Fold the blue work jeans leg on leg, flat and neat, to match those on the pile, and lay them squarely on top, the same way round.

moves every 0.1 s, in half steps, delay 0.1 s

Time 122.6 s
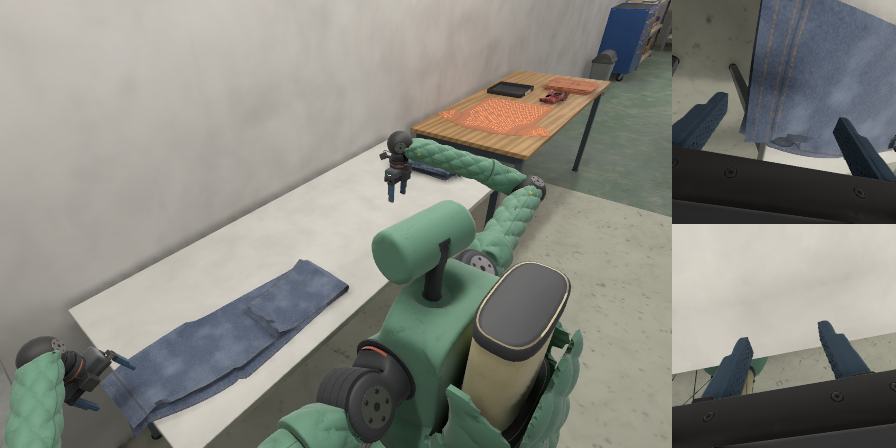C534 R548694582500600500566500575067e665683567 L348720403526592529561461569107e400676280

hold
hold
hold
hold
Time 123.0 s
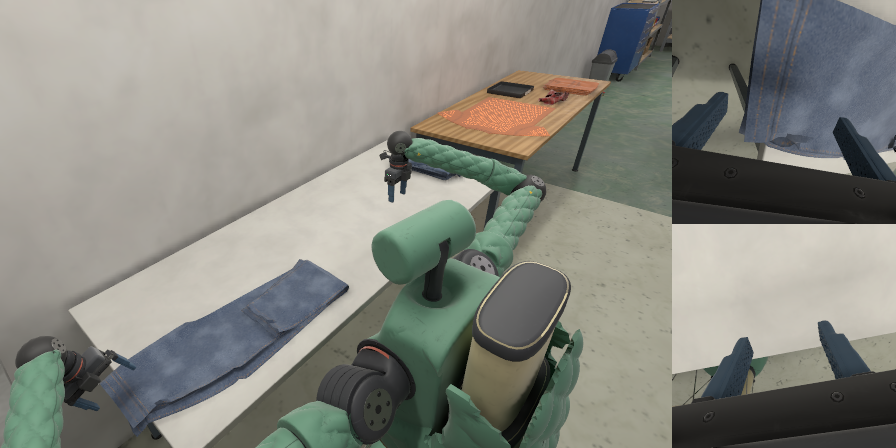C534 R548694582500600500566500575067e665683567 L348720404526592529561461569107e400675280

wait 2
Re496490502 L502498498e496486506
Re498484502 Le496482506
Re500482500 Le496476506
R502502500e500480500 Le496472506
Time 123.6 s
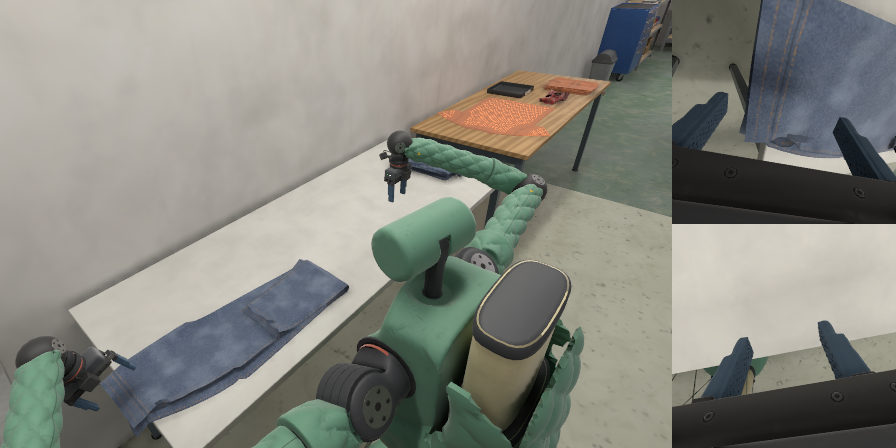C534 R548693582500600500566500575067e665682566 L348720403526592529561461569107e400674280

Re502476500 L502498500e496466506
Re502472498 Le496462506
Re502468498 Le496460506
R502498498e504466498 Le496460506
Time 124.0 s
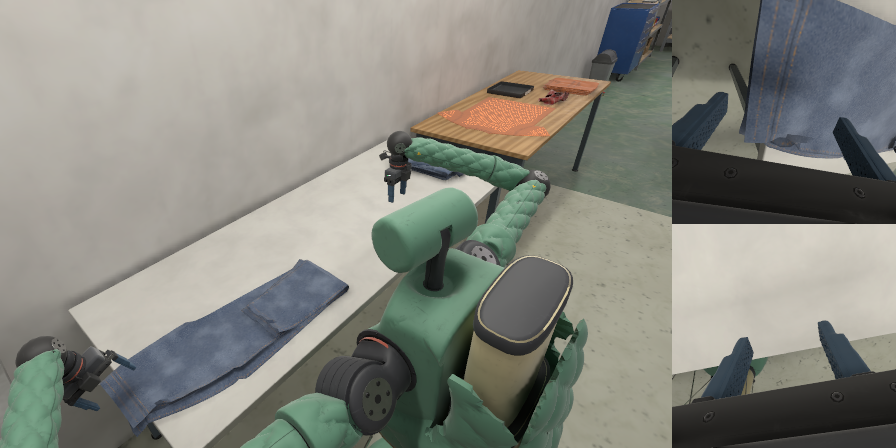C534 R548694582500600500566500575067e667678565 L348720404526592529561461569107e400669280

Re504464498 Le494458506
Re502464498 Le493456508
Re502462498 Le493454508
Re502462498 Le493452510
